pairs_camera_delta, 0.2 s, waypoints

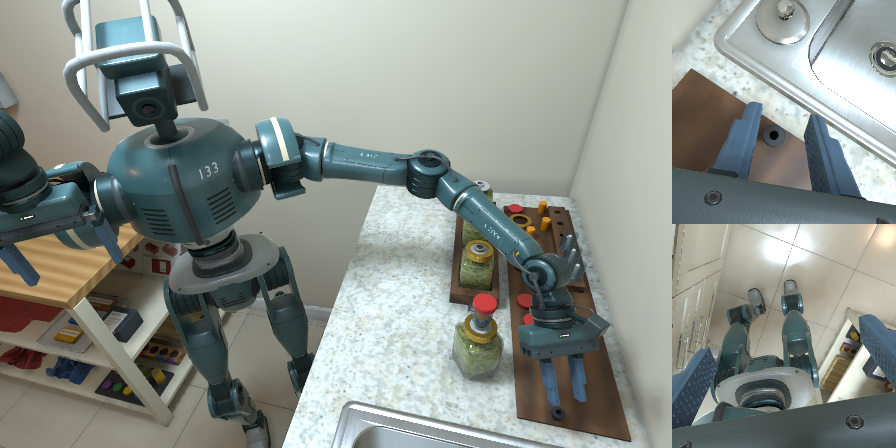R -393 61 589, 11 78 61, -95 26 -16, 110. L 390 289 665, 15 99 -3, -99 15 -2, 34. Base. Camera 761, -11 -78 -61

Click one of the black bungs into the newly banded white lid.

R: position x=+0 y=+0 z=+0 | L: position x=+1 y=+1 z=+1 rotation rx=-0.2 ry=+0.2 rz=-0.4 | base forward=+0 left=+0 turn_left=+0.0
